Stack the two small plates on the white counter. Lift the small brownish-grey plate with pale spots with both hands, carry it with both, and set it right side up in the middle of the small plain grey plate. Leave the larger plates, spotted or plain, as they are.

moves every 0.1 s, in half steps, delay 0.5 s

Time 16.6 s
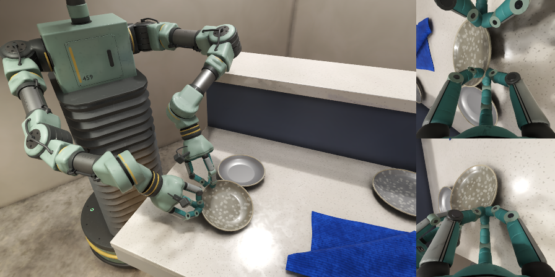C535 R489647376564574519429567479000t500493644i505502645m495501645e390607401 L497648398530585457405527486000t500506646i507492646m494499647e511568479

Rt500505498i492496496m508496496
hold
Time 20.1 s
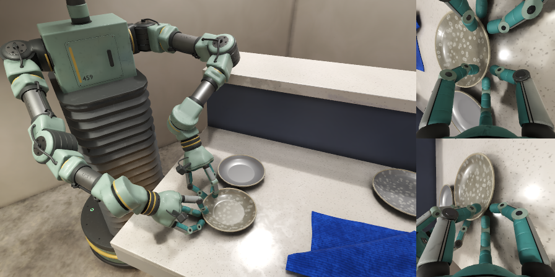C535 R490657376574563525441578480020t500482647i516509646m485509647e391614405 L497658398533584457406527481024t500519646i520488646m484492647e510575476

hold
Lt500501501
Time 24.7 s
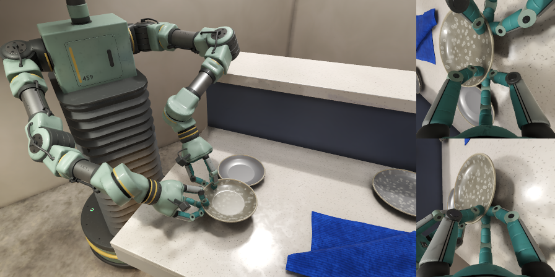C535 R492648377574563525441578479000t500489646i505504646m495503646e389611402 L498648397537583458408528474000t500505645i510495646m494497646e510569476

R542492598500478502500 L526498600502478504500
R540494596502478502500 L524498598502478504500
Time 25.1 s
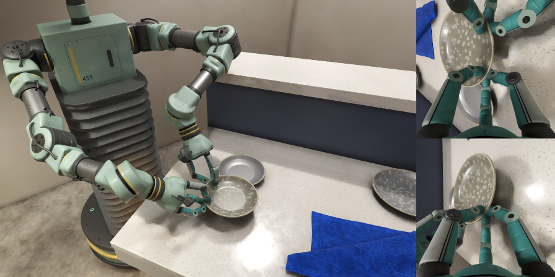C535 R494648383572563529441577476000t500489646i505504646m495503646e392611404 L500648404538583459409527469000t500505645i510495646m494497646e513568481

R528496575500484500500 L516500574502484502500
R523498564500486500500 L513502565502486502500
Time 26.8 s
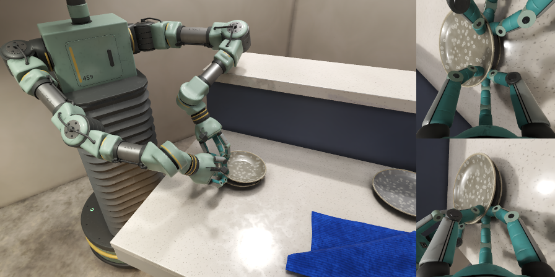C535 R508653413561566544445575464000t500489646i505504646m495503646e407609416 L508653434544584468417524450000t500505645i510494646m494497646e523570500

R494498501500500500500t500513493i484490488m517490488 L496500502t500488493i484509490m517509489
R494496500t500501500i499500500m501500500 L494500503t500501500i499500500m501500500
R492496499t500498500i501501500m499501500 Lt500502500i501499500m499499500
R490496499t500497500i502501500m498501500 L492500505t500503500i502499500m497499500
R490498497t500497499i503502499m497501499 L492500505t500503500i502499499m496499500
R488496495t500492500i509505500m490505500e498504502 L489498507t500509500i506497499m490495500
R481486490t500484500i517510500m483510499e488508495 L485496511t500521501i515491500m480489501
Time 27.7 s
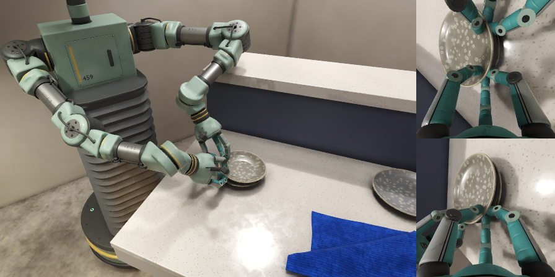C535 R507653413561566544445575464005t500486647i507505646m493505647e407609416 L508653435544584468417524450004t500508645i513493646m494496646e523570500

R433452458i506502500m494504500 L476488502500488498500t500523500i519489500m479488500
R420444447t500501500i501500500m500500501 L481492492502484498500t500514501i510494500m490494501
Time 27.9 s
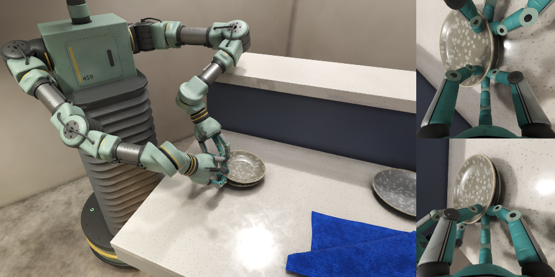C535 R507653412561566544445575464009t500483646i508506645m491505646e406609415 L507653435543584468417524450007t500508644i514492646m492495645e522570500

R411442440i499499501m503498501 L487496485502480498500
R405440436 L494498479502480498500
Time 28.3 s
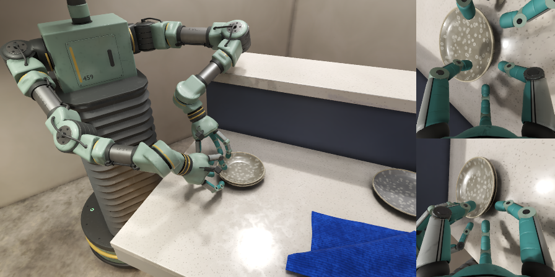C535 R501648408561566543445575464044t500472647i525515646m472516646e399611410 L505653437544585470418524448071t500543646i538478647m461477646e522569498

R420454447e445484465 L498498482500482498500
R433462458 L500500482502484498500
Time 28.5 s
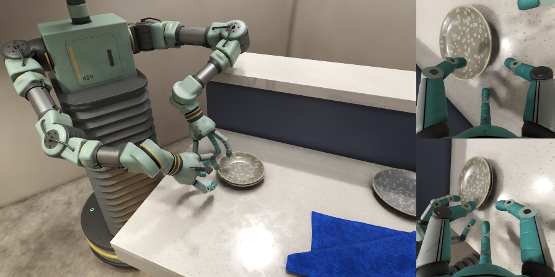C535 R494644403561566543445575464042t500472647i525514646m474515647e393611405 L503652436546584473421525444080t500548647i541476647m458476647e520569495

R447470467 L499500484502486498500
R466480479 L501500486502486498500
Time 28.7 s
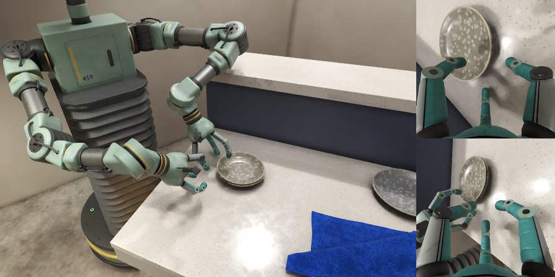C535 R486640398561566543445575464041t500472647i525514647m475514647e385610400 L503653434548584476425526440081t500548647i541476647m458476647e519569492

L503502490500488498500
hold
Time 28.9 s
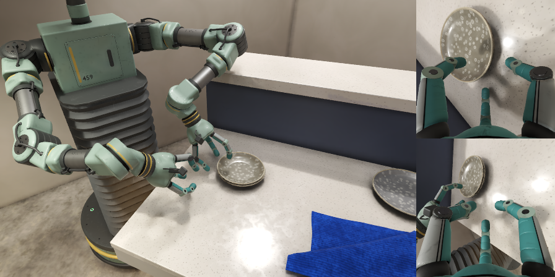C535 R480635393561566543445575464040t500472647i524514647m475514647e380609396 L504653432550584479428526435081t500548647i541476647m458476647e518570489

hold
hold
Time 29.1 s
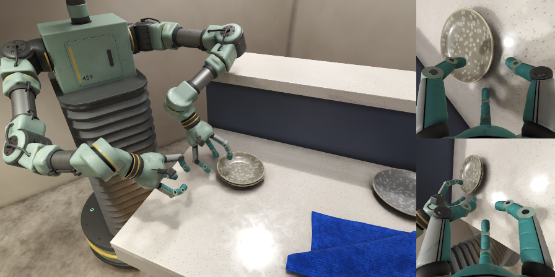C535 R475633390561566543445575464040t500472647i524514647m476514647e376608395 L504653431551584481431527433081t500548647i541476647m458476647e516570487

hold
hold
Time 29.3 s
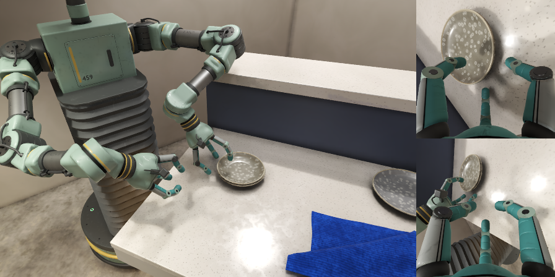C535 R473632388561566544445575464040t500472647i524514647m476514647e375608394 L504653430552584484434527430081t500548647i541476647m458476647e515570485

hold
hold
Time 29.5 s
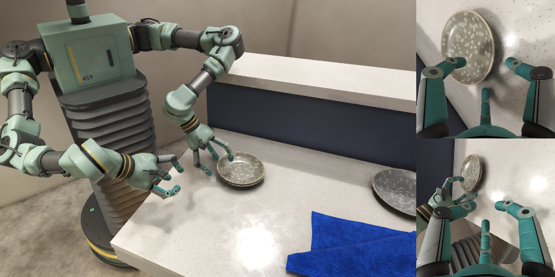C535 R473632388561566544445575464040t500472647i524514647m476514647e375607394 L504653429552584484435527429081t500548647i541476647m458476647e515571484

R500498502
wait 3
L508500499
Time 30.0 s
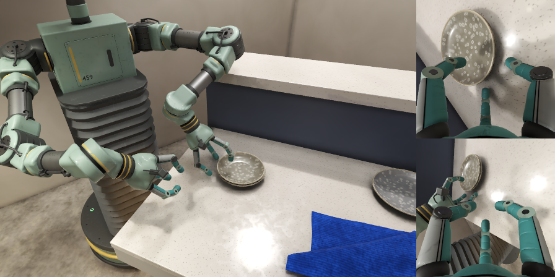C535 R473632388561566544445575464040t500472647i524514647m476514647e375607394 L504653429552584484435527429081t500548647i541476647m458476647e515571484

L516502497
L522504496500500502500
L524502496
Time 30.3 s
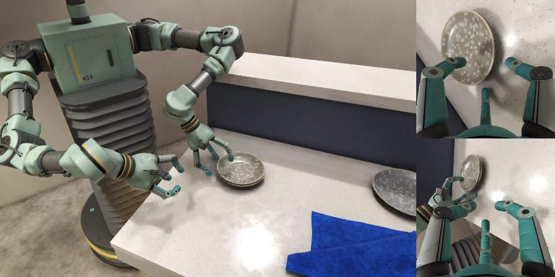C535 R473632388561566544445575464040t500472647i524514647m476514647e375607394 L504653429552584484435527429081t500548647i541476647m458476647e515571484

L527500494
L531498493500498500500
L539496489500496500500
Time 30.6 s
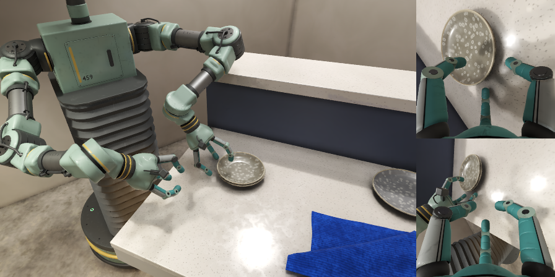C535 R473632388561566544445575464040t500472647i524514647m476514647e375607394 L505654429552584484435527429081t500548647i541476647m458476647e515571485

L549496486500494500500
L564496481498492498500
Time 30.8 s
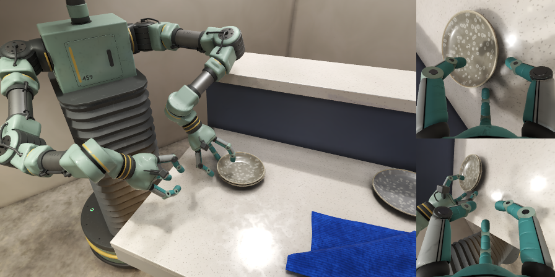C535 R473632388561566544445575464040t500472647i524514647m476514647e375607394 L507654429552584484435527429081t500548647i541476647m458476647e516571486

L576496478498492498500t500498500
L580496477500490500500m502500500
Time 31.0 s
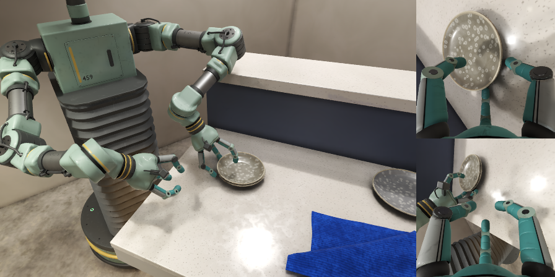C535 R473632388561566544445575464040t500472647i524514647m476514647e375607394 L509654428552584484435527429081t500548647i541476647m458476647e517572487

L582496477500490500500
L582496477500490500500t500498499m503500499
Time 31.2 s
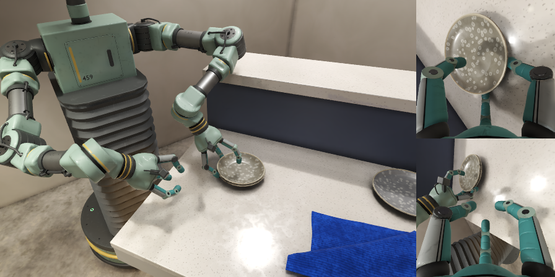C535 R473632388561566544445575464040t500472647i524514647m476514647e375607394 L512655427552584485435527429081t500549647i541476647m457476647e517572488

L580496479498492500500
L574496480498492500500
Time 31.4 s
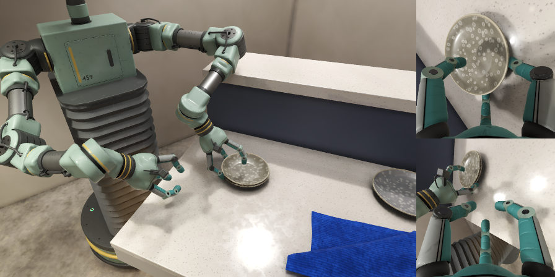C535 R473632388561566544445575464040t500472647i524514647m476514647e375607394 L518655426552584486437527427082t500549647i541476647m457476647e518572489

L566496481500494500500
L553496484500494498500
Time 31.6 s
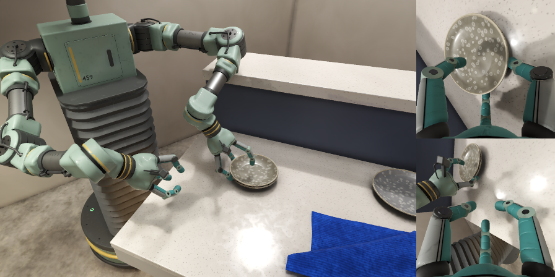C535 R473632388561566544445575464040t500472647i524514647m476514647e375607394 L524655424553584488439527425081t500549647i541476647m457476647e518573489

L541494489500496498500t500498500
L523494494
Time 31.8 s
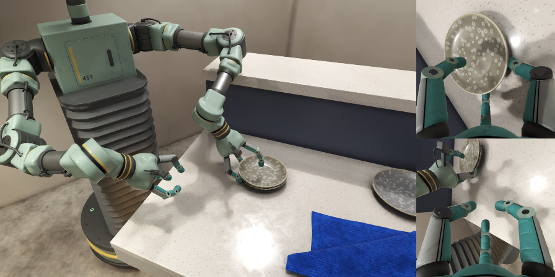C535 R473632388561566544445575464040t500472647i524514647m476514647e375607394 L531655422553584489441527424081t500548647i541476647m458476647e518574489

Lm503501500
hold
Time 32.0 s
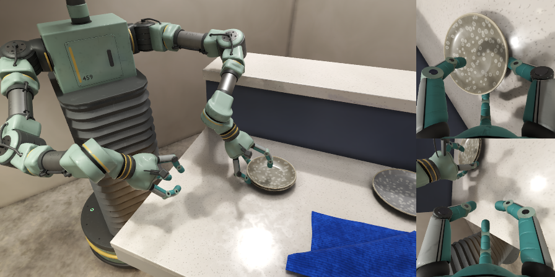C535 R473632388561566544445575464040t500472647i524514647m476514647e375607394 L538655420553584490443527422081t500548646i541476647m458476646e518575489

hold
L490478501
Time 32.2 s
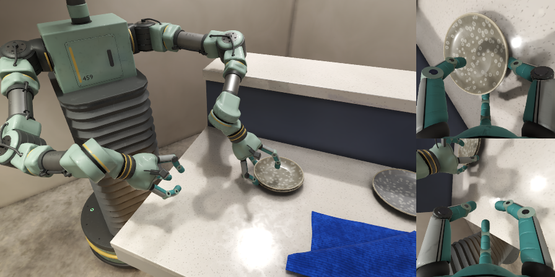C535 R473632388561566544445575464040t500472647i524514647m476514647e375607394 L542655419553584491444527422081t500548646i541476647m458476646e517576488

L478458504
L467430505
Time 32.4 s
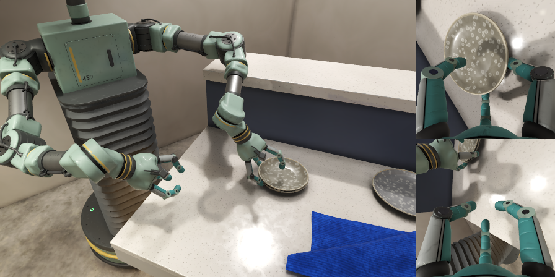C535 R473632388561566544445575464040t500472647i524514647m476514647e375607394 L545655418553584492445527421080t500548646i541476647m458476646e517576488

L463416507
L467412507
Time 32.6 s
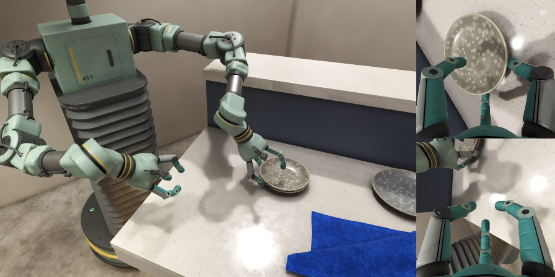C535 R473632388561566544445575464040t500472647i524514647m476514647e375607394 L545655418554584492445527421080t500548646i541476647m458476646e517576488

L471416506t500500501m502500501
L477430506m499500501
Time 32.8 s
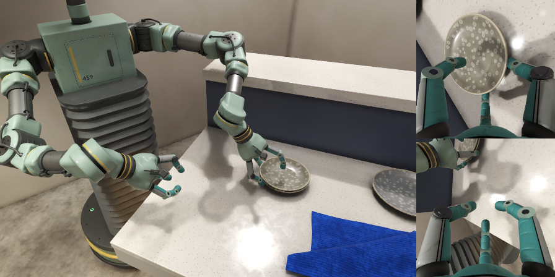C535 R473632388561566544445575464040t500472647i524514647m476514647e375607394 L544653418554584491445527421080t500548646i541476647m459476646e517574488

L484442503t500501500m498500500
L490462503
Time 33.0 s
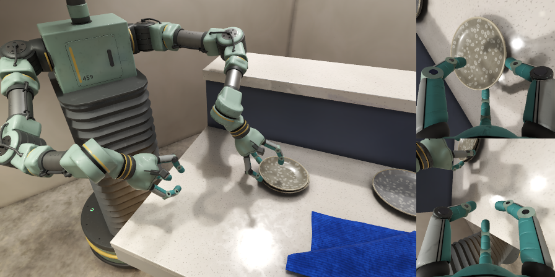C535 R473632388561566544445575464040t500472647i524514647m476514647e375607394 L541646418554584491445527421079t500547646i541476647m459476646e518570489

hold
hold
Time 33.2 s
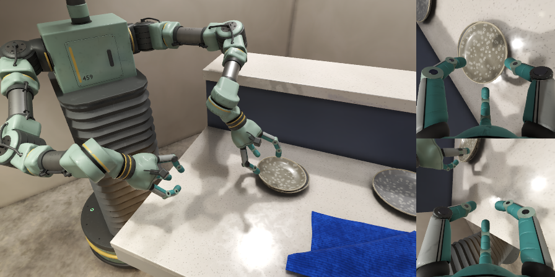C535 R473632388561566544445575464040t500472647i524514647m476514647e375607394 L539639419554584491445527421078t500547646i541476647m460476646e518565490

L498496502
hold
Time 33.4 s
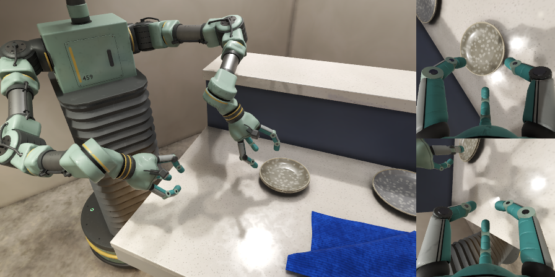C535 R473632388561566544445575464040t500472647i524514647m476514647e375607394 L537634419554584491445527421079t500547647i541476647m460476647e517562490

hold
hold
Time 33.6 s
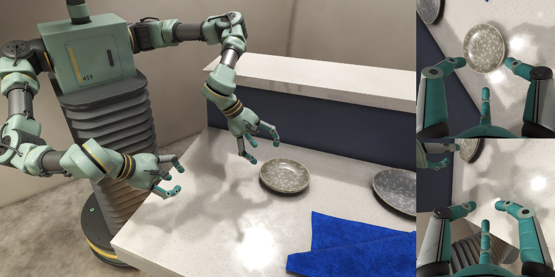C535 R473632388561566544445575464040t500472647i524514647m476514647e375607394 L537632419554584491445527421079t500548647i541476647m459476647e517560491

hold
hold
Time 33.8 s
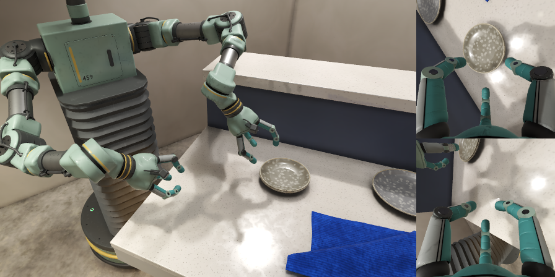C535 R473632388561566544445575464040t500472647i524514647m476514647e375607394 L537632419554584491445527421079t500548646i541476647m459476646e517560491

hold
hold
